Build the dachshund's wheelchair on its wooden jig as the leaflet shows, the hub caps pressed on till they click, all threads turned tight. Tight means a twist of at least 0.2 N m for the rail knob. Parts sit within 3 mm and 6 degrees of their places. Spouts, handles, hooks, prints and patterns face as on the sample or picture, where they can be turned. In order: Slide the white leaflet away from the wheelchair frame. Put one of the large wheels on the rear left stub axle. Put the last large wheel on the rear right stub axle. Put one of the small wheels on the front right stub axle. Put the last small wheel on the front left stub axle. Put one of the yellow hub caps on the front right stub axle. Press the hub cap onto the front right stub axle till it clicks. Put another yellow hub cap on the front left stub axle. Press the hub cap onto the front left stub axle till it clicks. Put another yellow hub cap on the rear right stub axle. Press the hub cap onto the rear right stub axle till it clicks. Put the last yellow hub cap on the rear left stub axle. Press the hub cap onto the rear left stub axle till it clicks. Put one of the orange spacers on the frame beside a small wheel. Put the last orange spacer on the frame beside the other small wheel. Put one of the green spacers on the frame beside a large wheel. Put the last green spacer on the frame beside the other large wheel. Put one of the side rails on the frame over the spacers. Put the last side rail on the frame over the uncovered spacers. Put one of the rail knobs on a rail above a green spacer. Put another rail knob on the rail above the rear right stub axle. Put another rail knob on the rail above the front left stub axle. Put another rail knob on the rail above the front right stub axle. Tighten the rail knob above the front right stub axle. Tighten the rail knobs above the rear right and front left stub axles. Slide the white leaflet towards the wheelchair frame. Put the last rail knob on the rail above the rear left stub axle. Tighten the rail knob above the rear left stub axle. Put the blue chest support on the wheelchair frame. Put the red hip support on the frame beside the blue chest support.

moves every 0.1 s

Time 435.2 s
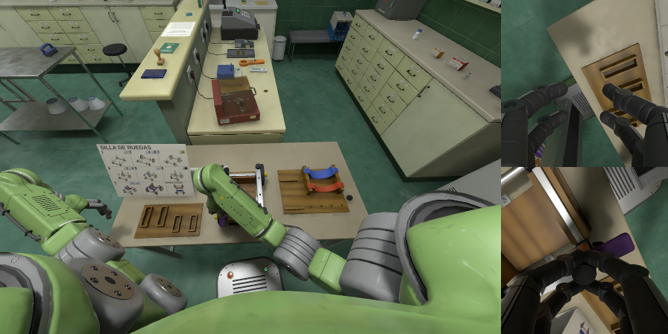C556 R474668311500600500447500415000t519494646i518505646m482506645r482494645e535622265 L363656294515599494541500591038t518527646i518473646m482473646r482527647e420598258 E492556

R502502499500552500500
R502501499500552500500
R502501499500552500500e498505501
R502501498500553500500
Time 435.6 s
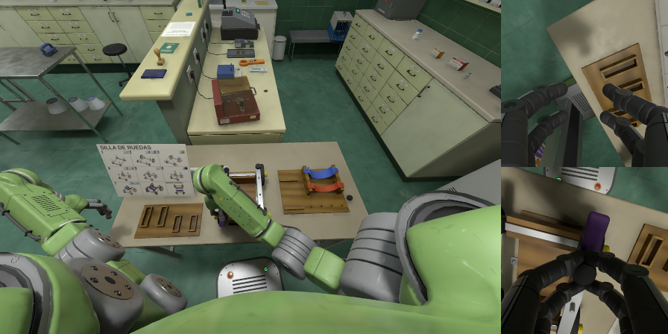C556 R474668311500600501403500477000t519494646i518505646m482506645r482494645e534625265 L363656294515599494541500591038t518527646i518473646m482473646r482527647e420598258 E492556

R502501498499552500500
R502501498499552500500
R502501498500552500500e498505501
R502501498500552500500e499501500
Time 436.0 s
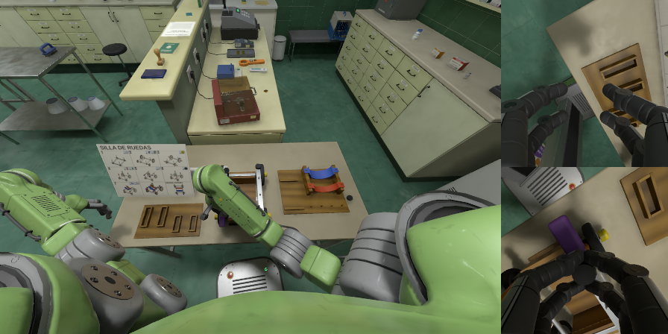C556 R474668310500600500415500552000t519494646i518505646m482506645r482494645e533628266 L363656294515599494541500591038t518527646i518473646m482473646r482527647e420598258 E492556

R502501498500552500500
R502501498500552500500
R502501499500551500500
R502501499500540500500e498504501
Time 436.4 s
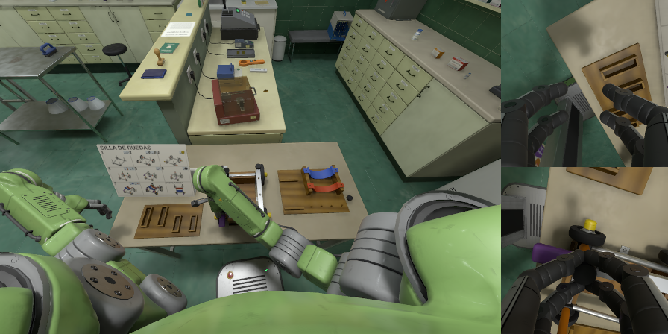C556 R474668310500600500476500597000t519494646i518505646m482506645r482494645e533631266 L363656294515599494541500591038t518527646i518473646m482473646r482527647e420598258 E492556

R502500498500520500500
hold
hold
hold
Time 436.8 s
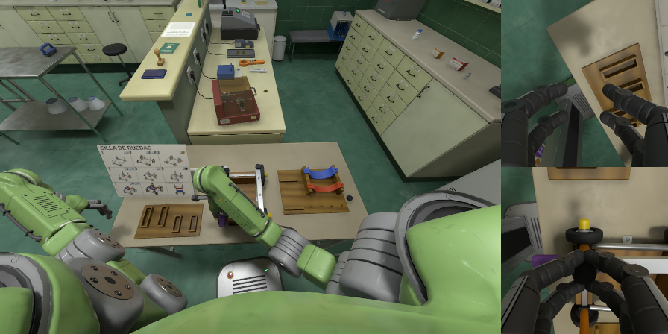C556 R475668310500600500493500600000t519494646i518505646m482506645r482494645e533631266 L363657294515599494541500591038t518527646i518473646m482473646r482527647e420598258 E492556

Rt499506497i500489495m500491496r500508496
Rt499498499i500499498m500500499r500499499
Rt499489500i500511500m500510501r500489501
Rt500486501i500515501m500514502r500486502
Rt500488501i500516501m500515502r500485502
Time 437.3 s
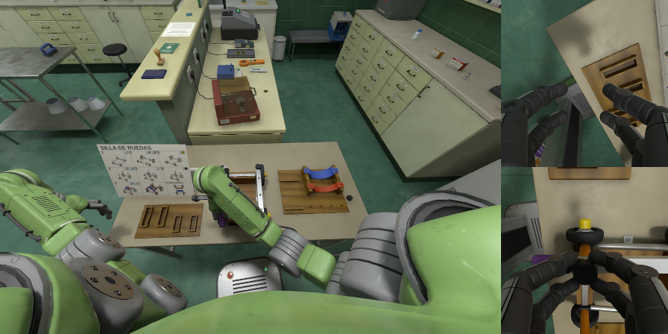C556 R475668310500600500493500600015t518485646i518516646m482516647r482484646e533631266 L363656294515599494541500591038t518527646i518473646m482473646r482527647e420598258 E492556

Ri500512501m500508501r500492501
Rt500495501i500504500m500502500r500497500
Rt500496501i500499500
R501498499t500497501r500501500
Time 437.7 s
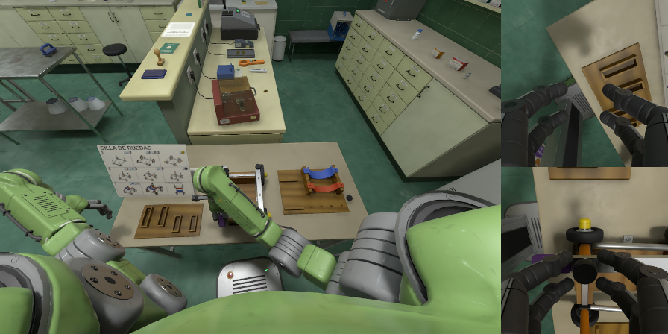C556 R475668310500600500493500600027t518479646i518522647m482521647r482479647e533631266 L363657294515599494541500591038t518527646i518473646m482473646r482527647e420598258 E492556

R501493499
R501489499t500501500
R501488499
R501490500
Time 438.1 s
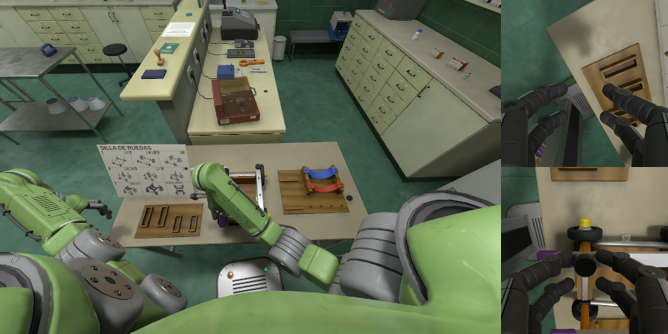C556 R475664310500600500493500600026t518479647i518520647m482521647r482480647e532629266 L363656294515599494541500591038t518527646i518473646m482473646r482527647e420598258 E492556

Rt500501500
hold
hold
R508497507500499500500 L511499506500498501500t500496500i500504500m500505500r500494499e506508501
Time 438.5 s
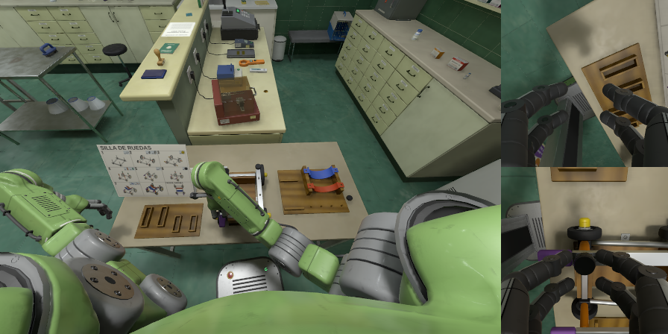C556 R475663311500600500493500600025t518479647i518520647m482521647r482480647e532628267 L364656294514599494541500591038t518527646i518473646m482473646r482527647e420598258 E492556

R516495515500498500500 L522500513500497502500e513514501
R527495524500493500500 L533501520499495503500t500496500i500504500r500495500e519519502
R534495529500487500500e511489505 L540500526499494503500t500496500i500504500m500504500r500497500e520523503
R534496527500483500500 L543501528500494503500i500505499m500505499r500496499e521518503
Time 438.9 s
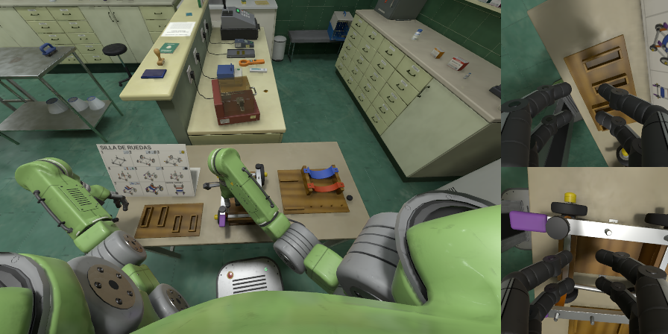C556 R486661322500600499479501598025t518479647i518520647m482521647r482480647e535625268 L378657304510599494534503594028t518522646i518478646m482479646r482521646e428606258 E492556

R531496523500481500500e505495502 L543501528500493503500t500499500i500501500m500502500r500499500e520512502
R530497519500481500500 L543500527500493502500t500499500i500503500m500503500r500497500
R530496517500482500500 L543499526501493502500t500495499i500507498m500507498r500492498
R530496516500481500500 L543498526501494502500t500499500i500501500m500502500r500499500
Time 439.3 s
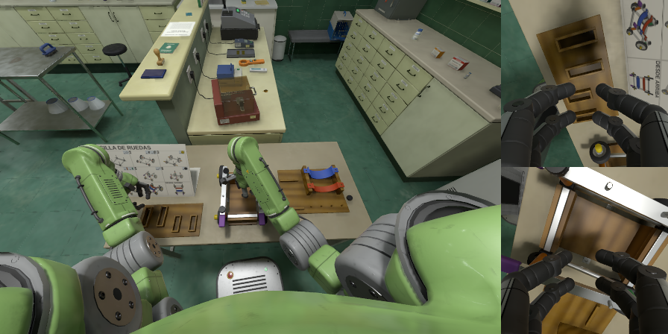C556 R499659331500600499452501588025t518479647i518520647m482521647r482480647e539622270 L396657317506600495524504597019t518518646i518483645m482484645r482516645e437610259 E492556

R532497516501481500500 L545499525501494502500i500498501m500497501r500503501
R532497515500482500500 L545497525501493502500t500502501
R533496514500481500500 L545497525501493502500
R533496512500481500500 L545496524501494501500
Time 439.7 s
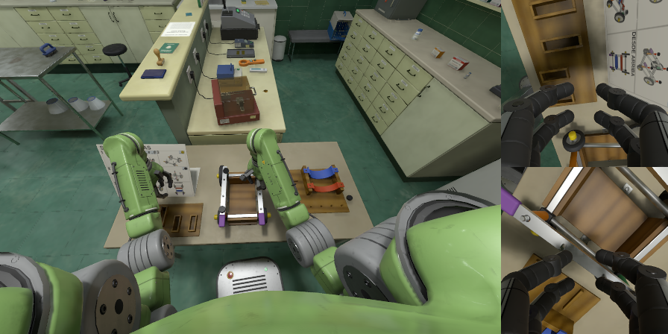C556 R513658338499600499429500570025t518479647i518520647m482521647r482480647e542619271 L416656328503600496514504599024t518520647i518480647m482480647r482520647e442613262 E492556

R533497511500481500500e504497501 L545494523501494501500e511497509
R533497510500481501500 L545493522502493501500e512495509
R533497510500481500500e504497502 L545493521502493501500e511497511
R534498509500481500500e503500503 L545492520502493501500e512496512
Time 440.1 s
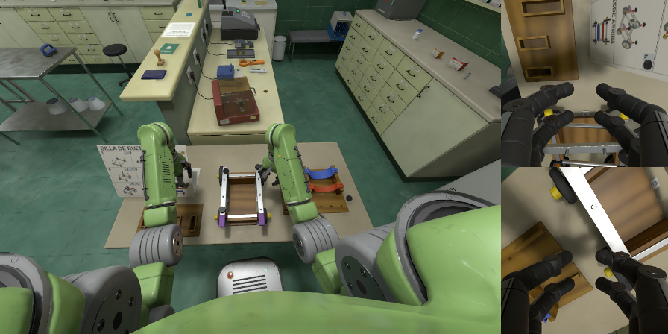C556 R527658343499600498412500547025t518479647i518520647m482521647r482480647e546618272 L435654338500600498503502600024t518520647i518480647m482480647r482520647e447613266 E492556

R534498508500481500500e504502504 L546492519502494501500e512495513
R534498507500482500500e503502503 L543491517502495500500e512495513
R534498506500482500500e504502503 L537491514502496500500e511495513
R535498505500481500500 L525494509
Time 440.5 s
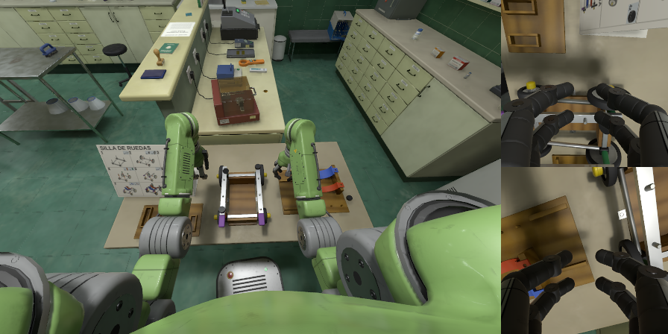C556 R543657346498600498402499521025t518479647i518520647m482521647r482480647e549618274 L452650346499600500496500600024t518520647i518480647m482480647r482520647e452610271 E492556

R535498504500481501500 L514498504
R534499503500481501500 L506500501500500499500
R534499502500481500500
R534500501500481500500
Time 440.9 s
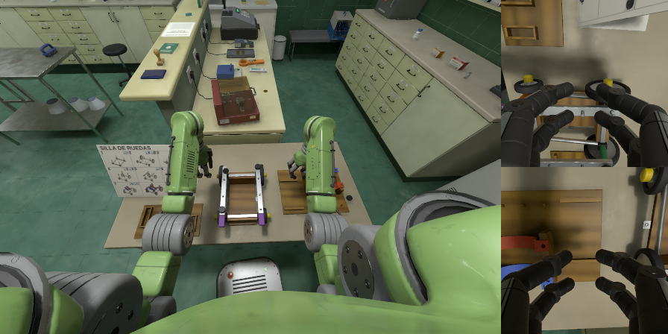C556 R558657348497600496400497492025t518479647i518520647m482521647r482480647e552615276 L455650347500600500496500600024t518520647i518480647m482480647r482520647e454610273 E492556

R534501501501481500500
R535502500501481500500
R535501500501481500500
R534502499501481500500
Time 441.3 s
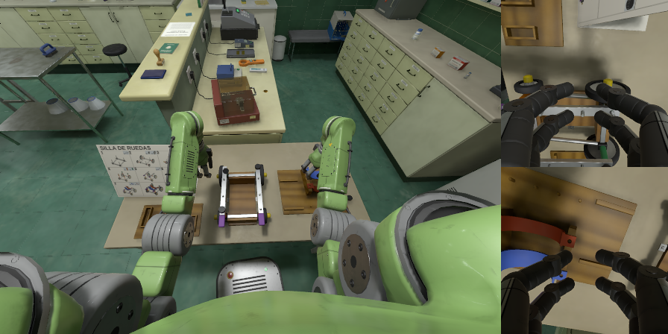C556 R573658348497600497407496463025t518479647i518520647m482521647r482480647e557612277 L455650347500600500496500600024t518520647i518480647m482480647r482520647e454610273 E492556

R534504497500482500500
R534504497500482500500
R534505497501481500500
R533506496501481501500
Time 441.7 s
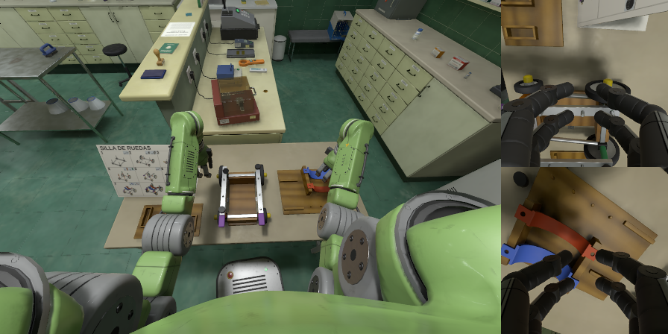C556 R589660348497600496421495438025t518479647i518520647m482521647r482480647e561611279 L455650347500600500496500600024t518520647i518480647m482480647r482520647e454610273 E492556

R533507495501481500500
R534507495502481500500
R533508494502482500500
R532510493501482499500
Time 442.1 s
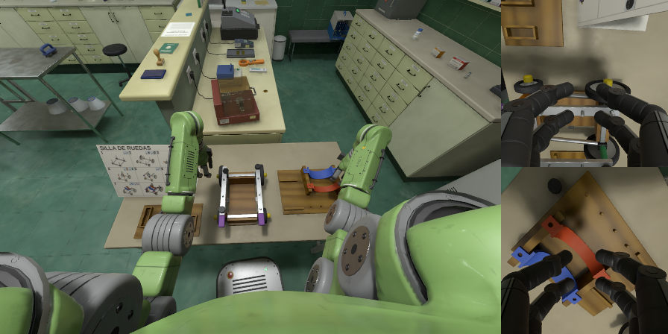C556 R604664346497600497442496419025t518479647i518520647m482521647r482480647e567610281 L455650347500600500496500600024t518520647i518480647m482480647r482520647e453610273 E492556

R531512493501481499500
R530513493502481499500
R530515493502481499500
R529517492502482499500
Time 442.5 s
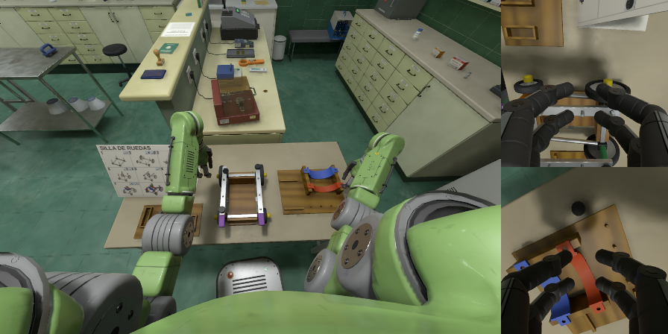C556 R617671343498600498468497405025t518479647i518520647m482521647r482480647e572611282 L455650347500600500496500600024t518520647i518480647m482480647r482520647e453610273 E492556

R527519492502482499500
R525522492501481499500
R524525492501482498500
R522532492502485498500
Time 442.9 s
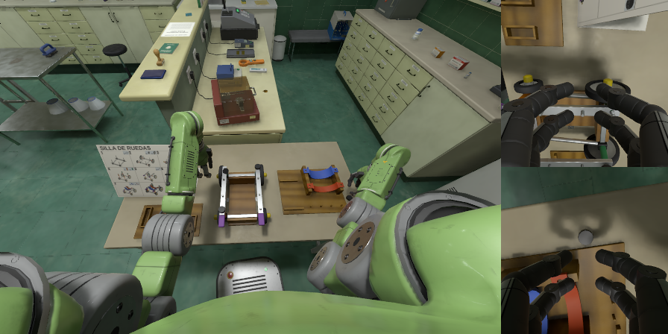C556 R629682340499600499495499400025t518479647i518520647m482521647r482480647e578613283 L455650347500600500496500600024t518520647i518480647m482480647r482520647e453610273 E492556

R518536493502488498500
R510530496501493499500
R503521498
R500510498
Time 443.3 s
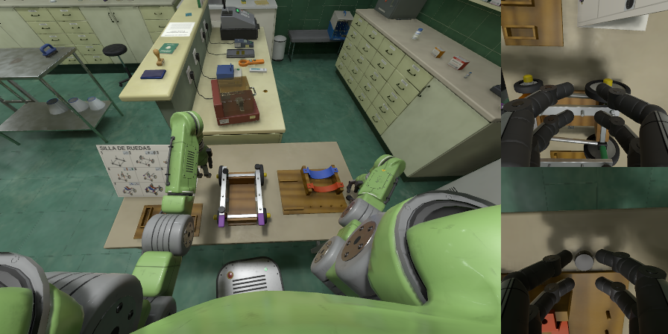C556 R633694339499600500504500400025t518479647i518520647m482521647r482480647e581617284 L455650347500600500496500600024t518520647i518480647m482480647r482520647e453610273 E492556

hold
R498499499500500499500
hold
hold
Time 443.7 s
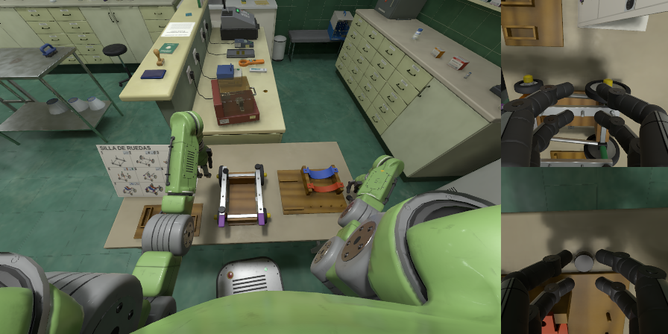C556 R633694339500600500504500400025t518479647i518520647m482521647r482480647e581617284 L455650347500600500496500600024t518520647i518480647m482480647r482520647e453610273 E492556

R500499499
L499500498
L498500498
hold
